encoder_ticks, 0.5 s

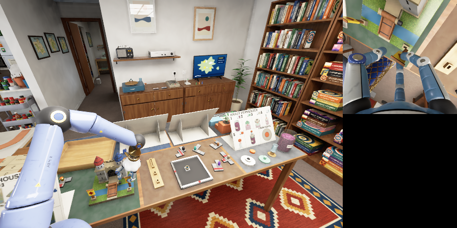R joints 8 44 -48 110 50 66 12, 367 -214 129, 3 32 -95, -9 -94 -32, 25, tips 0 -41 147, 10 4 147, -8 5 148. Torso joints 580. Base. Camera -207 -302 801, 85 -24 -47, -29 -96 -2
2143,2553,1504,3304,2616,2795,2180,25,0,-41,147,10,4,147,-8,5,148,580,0,0,2048

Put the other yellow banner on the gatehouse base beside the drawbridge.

2150,2561,1523,3301,2609,2797,2141,10,0,-41,147,5,4,146,-4,4,146,580,0,0,2048
